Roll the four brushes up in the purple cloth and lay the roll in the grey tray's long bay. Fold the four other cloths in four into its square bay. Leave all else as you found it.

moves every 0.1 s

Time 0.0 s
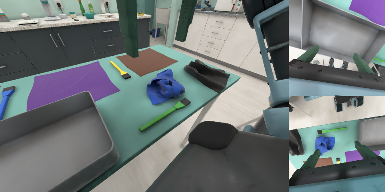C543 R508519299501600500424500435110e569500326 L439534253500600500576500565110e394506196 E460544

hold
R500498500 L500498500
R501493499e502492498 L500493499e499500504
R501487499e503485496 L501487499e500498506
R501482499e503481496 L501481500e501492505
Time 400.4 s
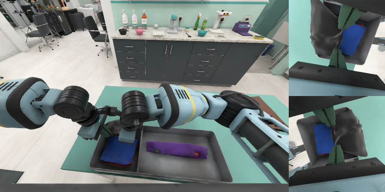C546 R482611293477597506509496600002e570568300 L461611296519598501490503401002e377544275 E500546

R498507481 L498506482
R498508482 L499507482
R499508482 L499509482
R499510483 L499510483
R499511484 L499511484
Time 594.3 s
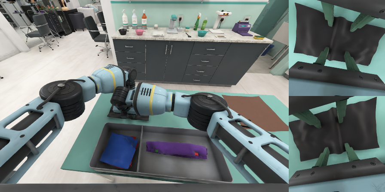C546 R478634334503598520600499491050e548569298 L476634354497598479400499509050e441560300 E500546

hold
L500504499500500499500
hold
hold
L500505500500500500497
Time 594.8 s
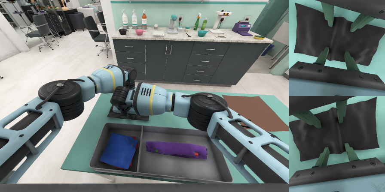C546 R478634334503598520600499491050e548569298 L476634353498598480400500509049e440560300 E500546

hold
hold
R500505501 L500504500
hold
R500504500
L500504499499500499503
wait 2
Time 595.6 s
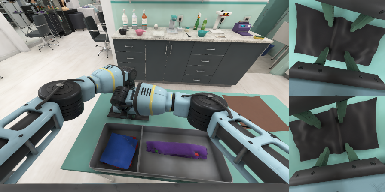C546 R478634334503598520600499491050e548569298 L476634353498598480400500509051e440560300 E500546

L499505500500500500497
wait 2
L500504500
R500505501
hold
R500504500
R501504500500500500495 L500505500499500500497
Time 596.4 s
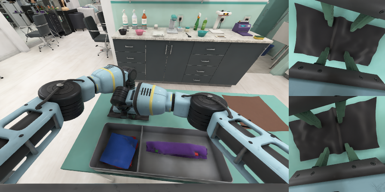C546 R478634334503598520600499491050e548569298 L476634354498598480400500509048e440560300 E500546

hold
hold
L500504499
R500505501
hold
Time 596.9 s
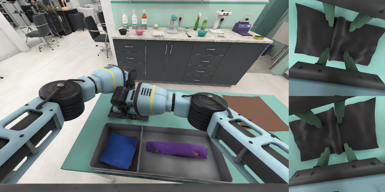C546 R478634334503598520600499491046e548569298 L476634354497598480400499509045e441560300 E500546

R500504500500500500495 L500505499500500499495
hold
L500504500499500500500
hold
hold
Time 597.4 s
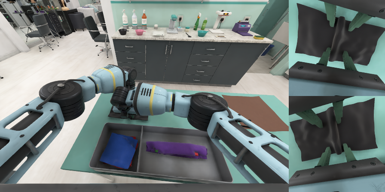C546 R478634334503598521600499491041e548569298 L476634354497598479400499509040e441560300 E500546

hold
L500505499
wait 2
R500505501 L500504500
hold
R501504500
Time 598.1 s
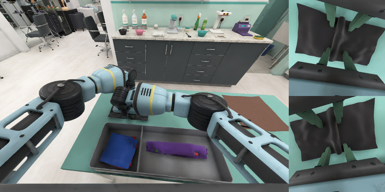C546 R478634334503598521600499491041e548569298 L476634354498598479400499509040e441560300 E500546

hold
L500505499
hold
L500504500
R500505501
hold
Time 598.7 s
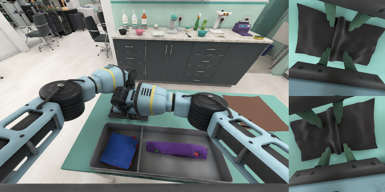C546 R478634334503598521600499491041e548569298 L476634354498598479400499509040e441560300 E500546

R500504500
L500505499
hold
hold
L500504500
hold
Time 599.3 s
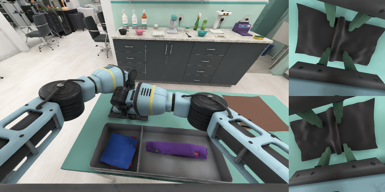C546 R478634334503598521600499491041e548569298 L476634354497598480400499509040e441560300 E500546

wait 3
L500505499
R500505501
L500504500
R501504500
hold
L500505499
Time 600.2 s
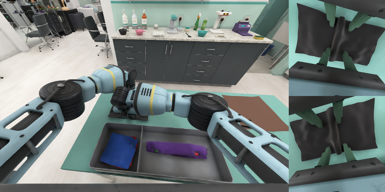C546 R478634334503598521600499491041e548569298 L476634354498598479400499509040e441560300 E500546

hold
L500504500
R500505501
hold
R500504500
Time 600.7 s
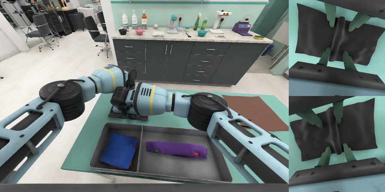C546 R478634334503598521600499491041e548569298 L476634354498598479400499509040e441560300 E500546

L500505499
hold
hold
L500504500
hold
hold
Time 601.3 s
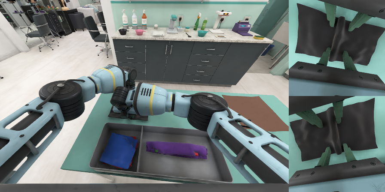C546 R478634334503598521600499491041e548569298 L476634353498598480400499509040e441560300 E500546

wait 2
L500505499
R500505501
hold
R501504500 L500504500
R500504500500500500495 L500504500499500499496
L500505499
L500505499500500500497
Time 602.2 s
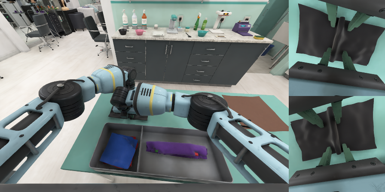C546 R478634334503598521600499491036e548569298 L476634354498598479400500509033e440560300 E500546

hold
R501505500 L500504500
hold
R501504500499500499495 L500505499499500500497
hold
R500505501500500500500
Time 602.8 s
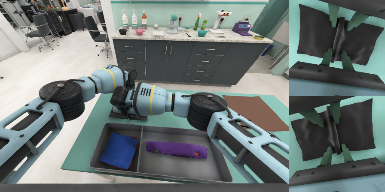C546 R478634334503598520600498491031e548569298 L476634354497598480400499509030e441560300 E500546

L500504499
R501504500
hold
L500505499
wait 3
R501505501 L500504500
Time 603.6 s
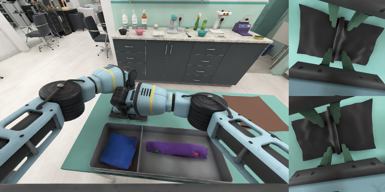C546 R478634334503598521600499491031e548569298 L476634354497598480400499509030e441560300 E500546

hold
L500505499
R501504500
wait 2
R501505501
L500504500
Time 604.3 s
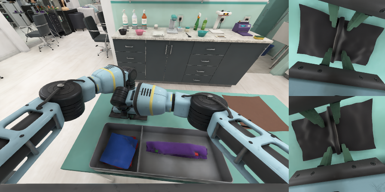C546 R478634334503598521600499491031e548569298 L476634354497598480400499509030e441560300 E500546

R501504500
L500505499
hold
hold
R501505501
L500504500
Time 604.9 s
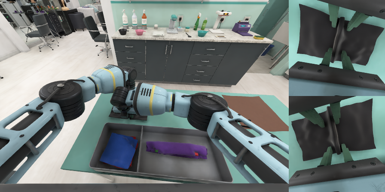C546 R478634334503598521600499491031e548569298 L476634354497598480400499509030e441560300 E500546

hold
R501504500 L500505499
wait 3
R501505501
L500504500
hold
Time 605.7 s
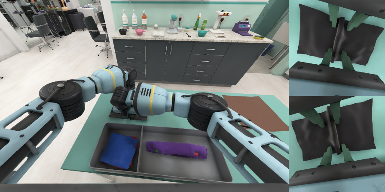C546 R478634334503598521600499491031e548569298 L476634354497598479400499509030e441560300 E500546

R501504500 L500505499
hold
hold
hold
R501505501 L500504500
hold
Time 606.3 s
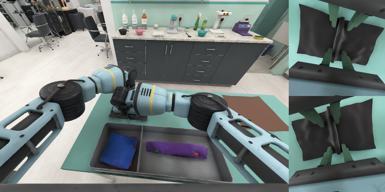C546 R478634334503598521600499491031e548569298 L476634354497598479400499509030e441560300 E500546

R501504500
L500505499
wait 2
R501505501
L500504500
hold
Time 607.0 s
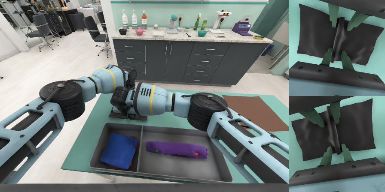C546 R478634334503598521600499491031e548569298 L476634354497598479400499509030e441560300 E500546

R501504500 L500505499
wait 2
R501505501
hold
R501504500499501500495 L500504500500500499495
hold
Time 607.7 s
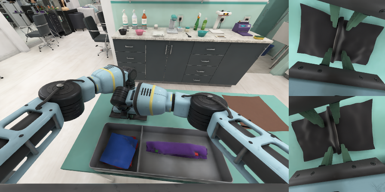C546 R478634334503598520600499490026e548569298 L476634354498598480400500509026e440560300 E500546

R500505501500500500500 L500505499
L500505499
R501504500 L500505499499500500500
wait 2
L500504499
R500505501
hold
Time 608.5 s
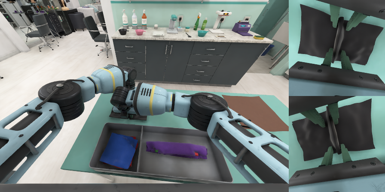C546 R478634334503598521600499491026e548569298 L476634354498598480400500509026e440560300 E500546

R501504500 L500505499
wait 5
R500505500
hold
L500504499
hold
R501504500 L500505499
hold
hold
hold
L500504499
hold
hold
L500505499
hold
R500505500
hold
hold
hold
R501504500
L500504499
hold
hold
L500505499
hold
hold
R500505500
hold
hold
hold
R501504500
hold
L500504499
hold
hold
L500505499
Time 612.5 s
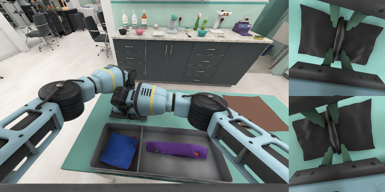C546 R478634334503598521600499491026e548569298 L476634353498598480400500509026e440560300 E500546

R500505500500500499495 L500505499499500500495
hold
hold
R501504500499500500500
hold
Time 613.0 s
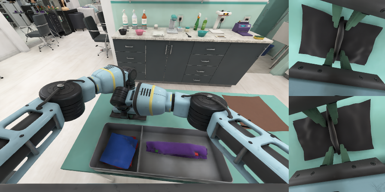C546 R478634334503598521600499491021e548569298 L476634354498598479400500509021e441560300 E500546

hold
R501505501
hold
R501504500 L500504500
hold
L500505499
hold
R501505501
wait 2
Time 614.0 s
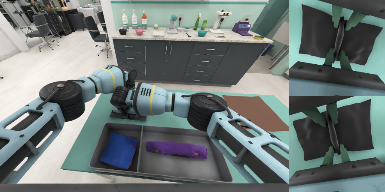C546 R478634334503598521600499491021e548569298 L476634354498598479400500509021e441560300 E500546

R501504500
hold
hold
R501505501
L500504499
R501504500
hold
L500505499
hold
hold
R501505501
hold
hold
R501504500
hold
L500504499
R501505501
hold
R501504500
L500505499
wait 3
R501505501
hold
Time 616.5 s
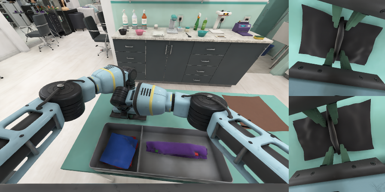C546 R478634334503598521600499491021e548569298 L476634354498598479400500509021e441560300 E500546

R501504500
hold
hold
R501505501 L500504499
hold
R501504500
L500505499
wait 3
R501505501500500500495 L500504499500500500495
hold
R501504500 L499505500
hold
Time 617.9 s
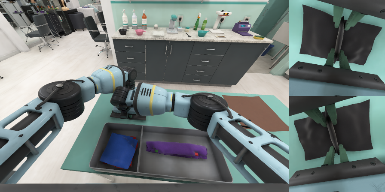C546 R478634334503598521600499491016e548569298 L476634354498598480400500509016e440560300 E500546

R501505500499500499495 L499505499499500500495
hold
R501504500500500500497
hold
R501505500500500500497 L499504499499499500496
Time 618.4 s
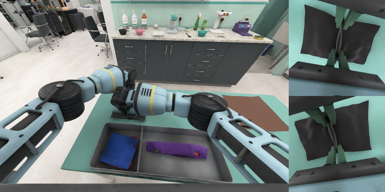C546 R478634334503598521600499491004e548569298 L477634353498598480400500509007e440560300 E500546

hold
L499505500500500500497
R501504500
R501504500499500499497
R501505500
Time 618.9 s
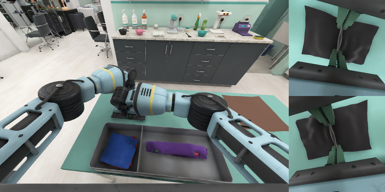C546 R478634334503598521600499491004e548569298 L477634354498598480400500509004e440560300 E500546

hold
R501505500500500500504
hold
hold
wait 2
R500497500499501500500 L499497499499501500500
